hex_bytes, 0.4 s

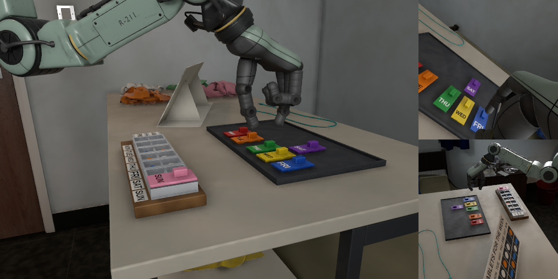R 103 126 548, 1 100 0, 95 -1 32, 19, tips 20 30 149, 20 83 150, 8 52 89, -13 49 80. Base. Camera 230, -1 29 96, 100 3 0

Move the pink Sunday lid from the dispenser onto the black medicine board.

6953837E2800800800D6D800800800800800800800800800800800800800800800
